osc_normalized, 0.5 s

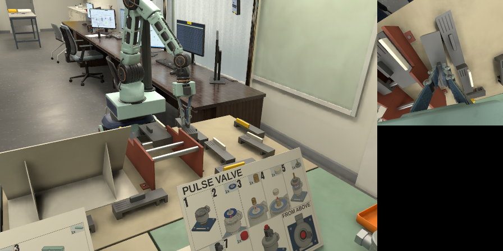R 362 147 970, 20 -3 -98, 15 99 0, 12. Base. Camera 1519 -496 1557, -79 45 -42, 49 87 2

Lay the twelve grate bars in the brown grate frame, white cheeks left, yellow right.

[-0.007, 0.024, 0.323, 0.006, 0.007, -0.564, 1.00, 0.000, 0.000, 0.000]
